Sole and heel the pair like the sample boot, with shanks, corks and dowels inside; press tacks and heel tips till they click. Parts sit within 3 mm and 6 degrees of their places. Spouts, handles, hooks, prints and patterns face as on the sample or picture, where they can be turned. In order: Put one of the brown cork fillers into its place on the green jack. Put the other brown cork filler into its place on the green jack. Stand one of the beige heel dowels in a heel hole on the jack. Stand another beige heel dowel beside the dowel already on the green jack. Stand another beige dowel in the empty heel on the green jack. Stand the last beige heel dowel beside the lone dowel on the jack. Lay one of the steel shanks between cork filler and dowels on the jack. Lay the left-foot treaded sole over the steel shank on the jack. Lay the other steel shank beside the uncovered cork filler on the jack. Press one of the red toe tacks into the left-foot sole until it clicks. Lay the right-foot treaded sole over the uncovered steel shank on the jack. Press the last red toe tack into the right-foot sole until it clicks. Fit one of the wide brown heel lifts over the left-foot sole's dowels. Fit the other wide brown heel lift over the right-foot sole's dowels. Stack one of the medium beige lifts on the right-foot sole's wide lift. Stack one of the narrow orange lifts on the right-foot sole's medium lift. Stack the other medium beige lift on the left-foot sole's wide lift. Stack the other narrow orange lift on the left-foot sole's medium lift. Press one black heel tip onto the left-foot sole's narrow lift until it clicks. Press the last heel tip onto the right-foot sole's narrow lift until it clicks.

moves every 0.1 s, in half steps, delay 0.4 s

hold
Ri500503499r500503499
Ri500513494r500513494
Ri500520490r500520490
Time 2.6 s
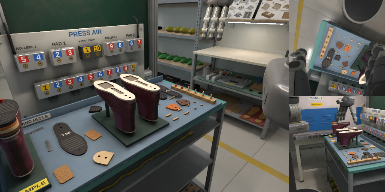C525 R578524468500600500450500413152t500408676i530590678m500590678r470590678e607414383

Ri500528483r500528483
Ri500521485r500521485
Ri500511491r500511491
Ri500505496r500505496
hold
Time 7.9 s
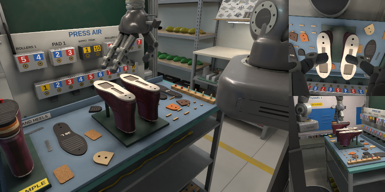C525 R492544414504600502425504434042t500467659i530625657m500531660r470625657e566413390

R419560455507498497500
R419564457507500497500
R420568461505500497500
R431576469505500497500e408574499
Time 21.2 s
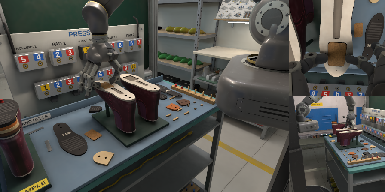C525 R457571433500600500425500434042t500466658i530595676m500531659r470596675e536443425

hold
Rt500498501
Rt500500501i500528482m500499500r500526483
Rt500502500i500523486m500495499r500522487
Rt500503500i500512492m500494499r500511494
R500492500500502500500t500502500i500502499m500497500r500502499
R499482496500504500500t500499501i500504497m500503502r500504497
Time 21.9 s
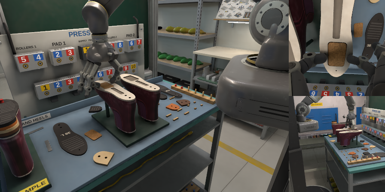C525 R457570433500600500425500434047t500464658i530597675m500534659r470598674e536443425

R495474483498514498500t500496503i500508494m500507504r500508493
R494472470495526495500
R490480451493544493500
R487492436493558493500i500504496r500504496e478498479
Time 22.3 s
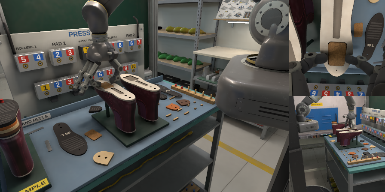C525 R457569433500600500424500435040t500466658i530618663m500529659r470617663e536443424

R485502425491564494500t500499500
R486512421489568494500t500503497i500502498m500497497r500504496
R489524422489570496500t500503497i500502498m500497499r500503497
R489534422490568498500i500503497m500498498r500504497
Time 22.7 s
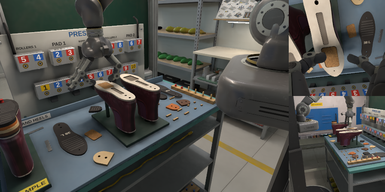C525 R455565424504600496410502457050t500462661i530623659m500536663r470621660e535440421

R493542423490568500500t500500499i500502498m500499500r500503497
R498550422488570500500t500502500i500499500m500496499r500500499
R499554424487570501500t500501500i500505496m500500499r500502498
R499558424489570504500t500500501i500505496
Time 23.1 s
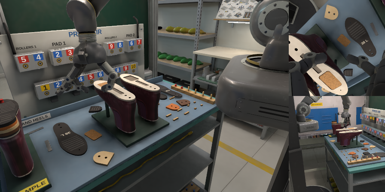C525 R452569406503599487400504509046t500465659i530621660m500533661r470620661e530440416

R500560422489568506500t500499500i500505496m500502500
R500562422488568508500i500504497
R501566427490566510500
R502566431492560511500
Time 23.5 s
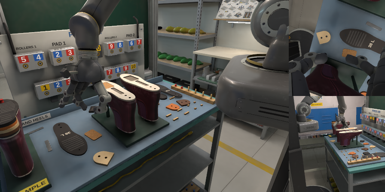C525 R451580389494598479419507558043t500466658i530620661m500531660r470623658e524441412

R503562447494546509500
R501554465496530507500
R502542482499516506500
R502526492499506504500
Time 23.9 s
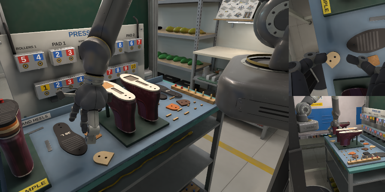C525 R451594372478595478458511590045t500465658i530624657m500533660r470625657e516443403

R500512498500502502500
hold
hold
hold
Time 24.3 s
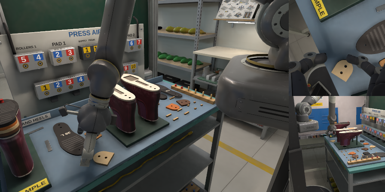C525 R451605365469593482477512597045t500465658i530625657m500533660r470625657e507449395

R502510498
R502518498
R500520500
R500514502
R496508507
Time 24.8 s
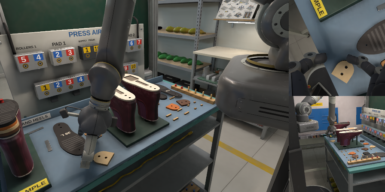C525 R451606365469593482478512597045t500465658i530625657m500533660r470625657e506450395

R493502515
R492500521
R493500525
R490500529
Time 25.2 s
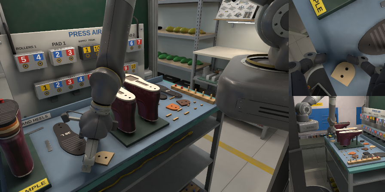C525 R451610365469593482478512597045t500465658i530625657m500533660r470625657e504453395

R488500530
R487500532
R487500534
R487500534
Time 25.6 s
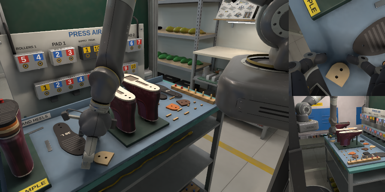C525 R449610369469593482478511597045t500465658i530625657m500533660r470625657e505454399

R487500534
R487500534
R487500534
R487500532
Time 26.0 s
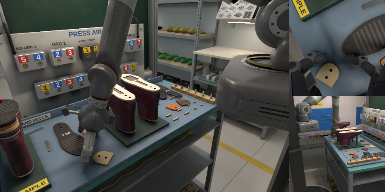C525 R446610377469593482478511597045t500465658i530625657m500533660r470625657e506456404

R490500531
R490500529
R490500527
R491500523
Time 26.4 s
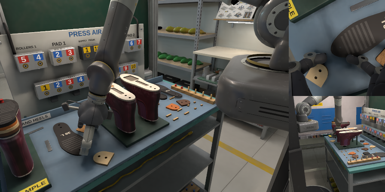C525 R443610384469593482477511597045t500465658i530625657m500533660r470625657e508458409

R492500519
hold
R499500504
hold
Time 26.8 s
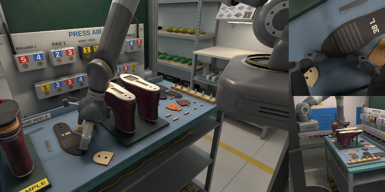C525 R441610391469593482478511597045t500465658i530625657m500533660r470625657e510459413

hold
R500498498
R501494496
R501484496500498498500
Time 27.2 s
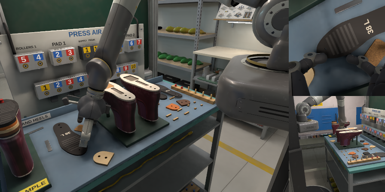C525 R440610393469593482478511597045t500465658i530625657m500533660r470625657e510460415

R498476502503496496500
R491478513510486490500e493484476
R485486523516472481500e479496465
R480496537523456476500e466512458
R476502546530444475500
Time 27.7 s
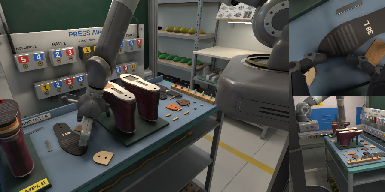C525 R440608393470594482477511597045t500465658i530625657m500533660r470625657e511459414

R477506550535438479500
R477508550537436481500
R481512543535444487500
R485514534532456492500
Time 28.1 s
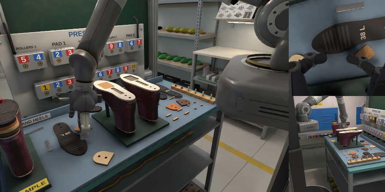C525 R437605398484598488458504591045t500465658i530625657m500533660r470625657e507458407

R494518519524472495500
R496518507513486497500
R499510504506496499500
R500504500
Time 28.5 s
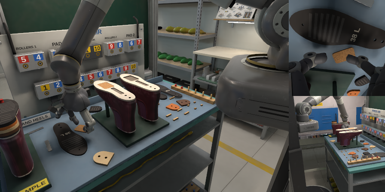C525 R433608410498599513420491559045t500465658i530625657m500533660r470625657e498463397

hold
hold
R504510503
R505520505
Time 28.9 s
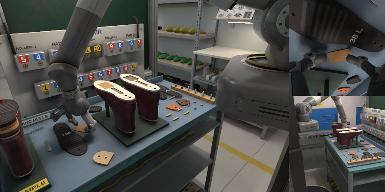C525 R432610412499598521414488550045t500465658i530625657m500533660r470625657e495466391

R503520505
R499514504
R498508508
R499504516
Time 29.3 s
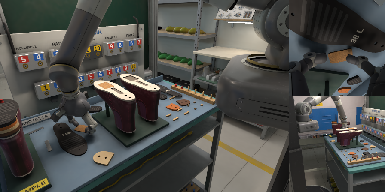C525 R432612412499598521414488550045t500465658i530625657m500533660r470625657e494467390

R499504524
R498502528
R495502532
R495502532
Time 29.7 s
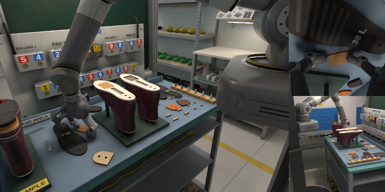C525 R432614414499598521414488550045t500465658i530625657m500533660r470625657e493469391

R495502534
R497502534
R497502532
R496502530
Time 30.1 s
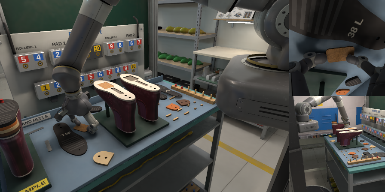C525 R431614419499598521414488550045t500465657i530625657m500533660r470625657e494470394

R497502524
R498502520
Rt500500501
R499502506
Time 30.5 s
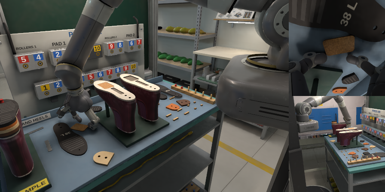C525 R431614426499598521414488550045t500465657i530625657m500533660r470625657e495472398

hold
Rt500501501
hold
R500500500
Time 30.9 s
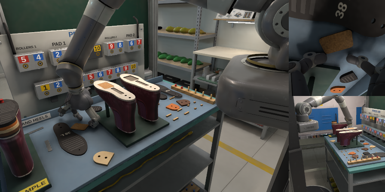C525 R430614430499598521414488550045t500464658i530625657m500533660r470625657e495473400

R500496498
R500486498
R499478496500502502500
R494476489496514501500
R489478483490530500500t500497501m500503502e504500509
R486480481487546501500t500496503m500504504e502504511
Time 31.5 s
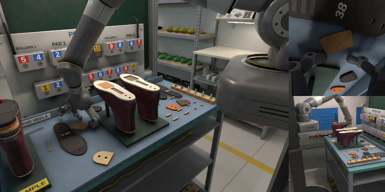C525 R430614429499598521414488550044t500465658i530625657m500533660r470625657e495473400

R490482480485560501500e501506506
R492486480485566503500e501506506
R493494486487564505500
R496500491488554508500
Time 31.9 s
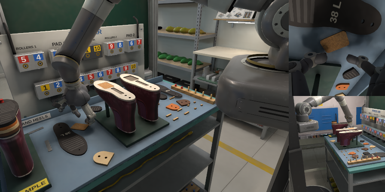C525 R429609427501599516424490564047t500464659i530625657m500534661r470625657e496470400

R497506493490542508500
R499512496493524505500t500499500
R500516500495510503500
R498510500
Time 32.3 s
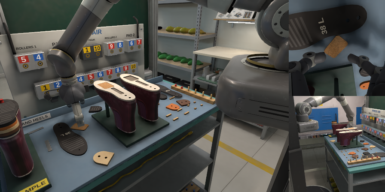C525 R427606422503600505463497593052t500462662i530625657m500537664r470625657e497472402

R500502500
hold
hold
R500512500
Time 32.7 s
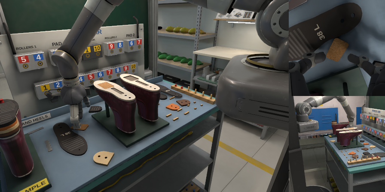C525 R426609422500600500480500598053t500461662i530625657m500537664r470625657e497473404

R498522498
R498524498500498498500
R500518498
R500512500
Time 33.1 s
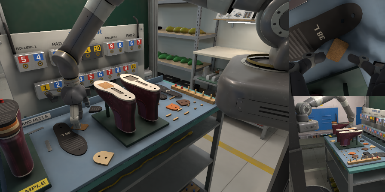C525 R426609422499600500479500598053t500461662i530625657m500537664r470625657e497473404

R500508500
hold
hold
Rt500504497m500496496
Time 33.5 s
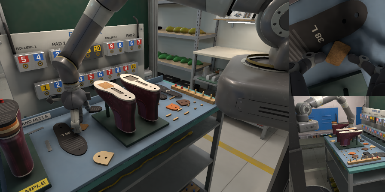C525 R426614421501600500478500598053t500461662i530625657m500537664r470625657e496477404

Rt500512496m500488496
Rt500512497
Rm500490499
Rt500495501i500499501m500499499
Rt500496500i500495504m500495497r500494505
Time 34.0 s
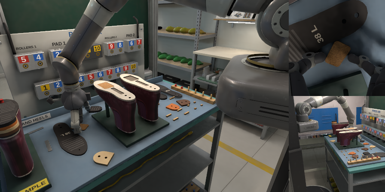C525 R426614421500600500478500598052t500461661i530625657m500536663r470625657e495477404

Rt500498499i500493506m500494496r500493506
Rt500505498i500492506m500490498r500493506
Ri500492506r500493506
Ri500492506r500493506
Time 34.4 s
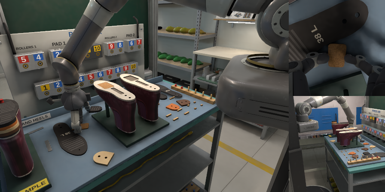C525 R426615421500600500478500598035t500469659i530625657m500528661r470625656e495477403

Rt500504499i500492505m500496500r500492506
Rt500504499i500492505
Rt500504499i500492505r500492506
R500500500500500500500t500504499i500492505r500492506
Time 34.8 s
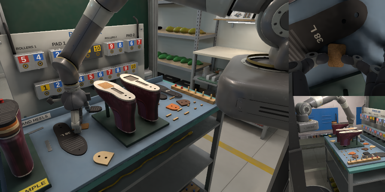C525 R426614421500600501478499598025t500470657i530616664m500518658r470623658e495477403

Rt500504500i500492505
Rt500504500i500492505r500492506
Ri500492505r500492505
Ri500492504r500492505
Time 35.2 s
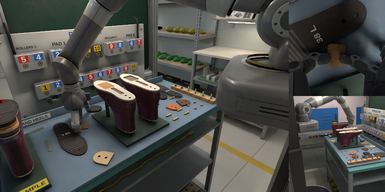C525 R426614422500600502478499598018t500474656i530609668m500515658r470621660e495477403

R500500500500500500500t500499501i500516489m500507502r500507495
Ri500519486r500512492
Ri500521484r500511492
Rt500499501i500511491m500502501r500506495
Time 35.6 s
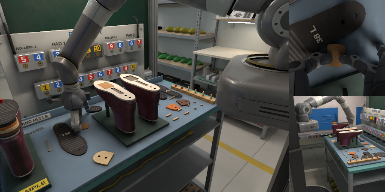C525 R426614422500600503478497598013t500478656i530605672m500515658r470614665e495476402

Ri500504497
Rt500492501m500507501
R500500500t500485502m500515503
Rt500485504m500515504
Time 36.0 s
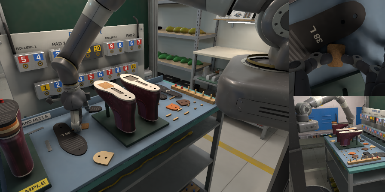C525 R426614422500600503478497598020t500477657i530621660m500521659r470622659e495476402

hold
hold
hold
R502498498498500500500
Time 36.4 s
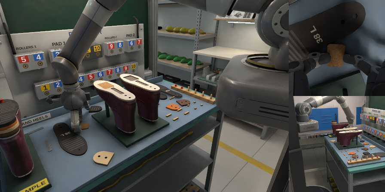C525 R426614422500600503478497598033t500471658i530625656m500527661r470625657e495476402

R505496497492502498500
R505490497492502498500
R502480498
R498478498
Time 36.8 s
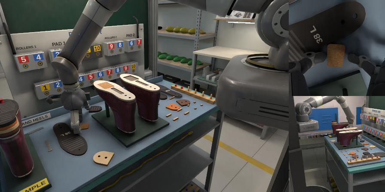C525 R426614422500600503478497598052t500461662i530625657m500537664r470625657e495476402

R500488500
hold
hold
hold
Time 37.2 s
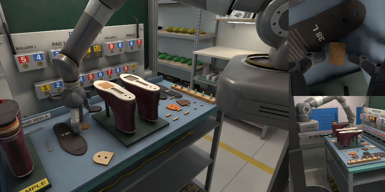C525 R426611421500600499479501598053t500461662i530625657m500537664r470625657e496475404

R500494498500494500500t500503497m500499500
R500492498500486500500i500498501m500496499r500498502
R502492500500478500500t500503496i500499500m500497496r500499500
R504496501502474500500t500501500i500499500m500498500r500499501
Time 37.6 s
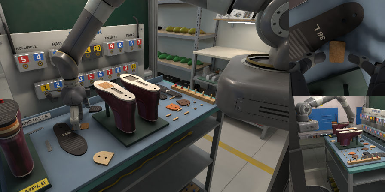C525 R426610421500600499479501598053t500461662i530625657m500537664r470625657e497474404

R502504500502482502500t500502500i500496504m500496500r500497502
R500512498t500500499i500502499m500500498r500503497
R502510500t500499501i500501500m500499498r500502498
Rt500501501i500498502m500497498r500497502
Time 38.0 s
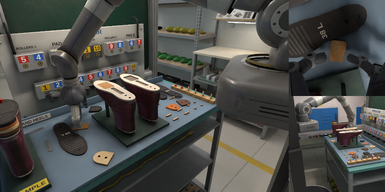C525 R427609421501600499469501595047t500464659i530623658m500534662r470624658e497473405

R500500500500500500500t500500499i500501499m500501500r500501499
Rt500500499
hold
R500510500i500502498m500501500
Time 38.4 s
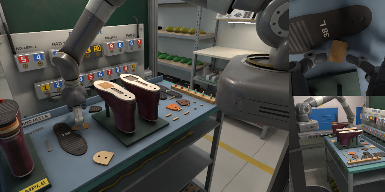C525 R427610421500600500462500592045t500465658i530624658m500532661r470623658e497473405

R502522500500498498500r500501499
R502524500
R500518500500500500500i500503497
R500510500
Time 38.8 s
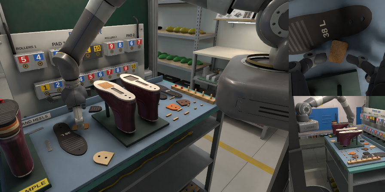C525 R427611421500600500462500592045t500464658i530623659m500533660r470624657e497473405

R500506500
R500504500
Rm500501500
hold
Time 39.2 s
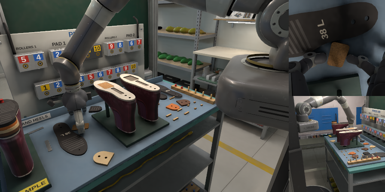C525 R427615421501600500461500592045t500464658i530622659m500533660r470625657e496477405

Rt500503500i500502498m500496501
Rt500510500m500489501
hold
Rt500502499m500499499
Rt500503497i500501499m500497497r500497503
Rt500504497i500497503m500493496r500493506
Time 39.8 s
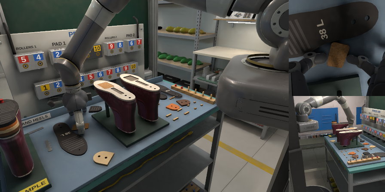C525 R427615421500600500461500592045t500465658i530622659m500533660r470625657e496477405

Ri500493506r500493506
Ri500491507r500492506
Rt500505498i500491507r500492506
Ri500491507r500492506
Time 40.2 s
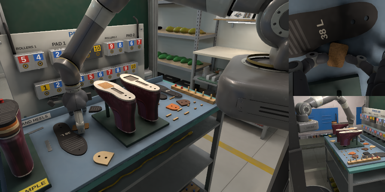C525 R427615421500600500461500592038t500469658i530621660m500530660r470624657e496477405

Ri500491506r500492506
hold
R503502496i500493505r500492505
R503498496i500492505r500492505
